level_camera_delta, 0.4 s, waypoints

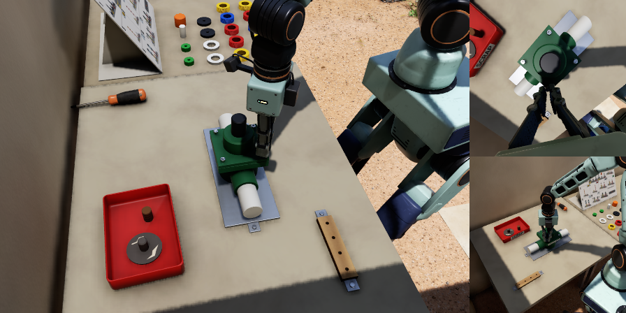R 64 589 570, -1 100 0, 32 0 95, 9. Base. Camera 717, 0 74 67, 100 -1 0

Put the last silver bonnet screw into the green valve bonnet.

R502502504502500501491 B500500500
